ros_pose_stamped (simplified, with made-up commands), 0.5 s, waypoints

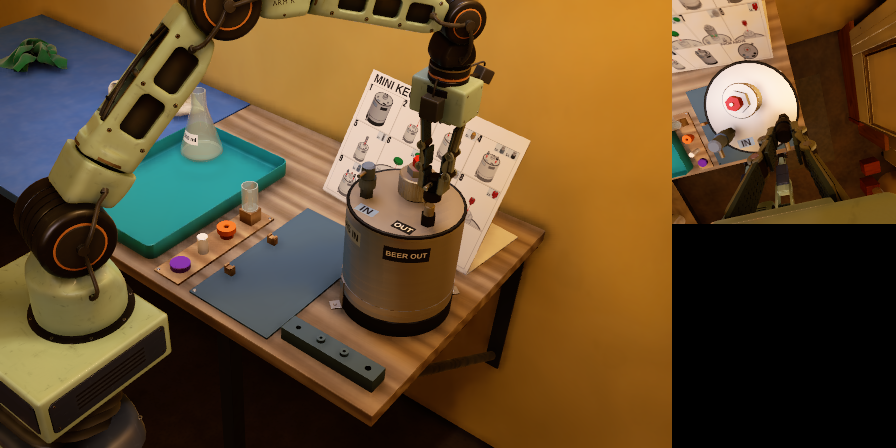R 550 -266 1112, 0 -1 -100, 0 -100 1, 23. Base. Camera -428 -765 1813, 65 46 -60, 60 -79 5
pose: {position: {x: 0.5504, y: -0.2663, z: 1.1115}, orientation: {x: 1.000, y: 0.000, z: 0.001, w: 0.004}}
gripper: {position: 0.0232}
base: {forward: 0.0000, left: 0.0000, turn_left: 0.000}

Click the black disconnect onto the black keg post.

pose: {position: {x: 0.5486, y: -0.2656, z: 1.1041}, orientation: {x: 1.000, y: 0.004, z: 0.000, w: 0.005}}
gripper: {position: 0.0094}
base: {forward: 0.0000, left: -0.0001, turn_left: 0.000}
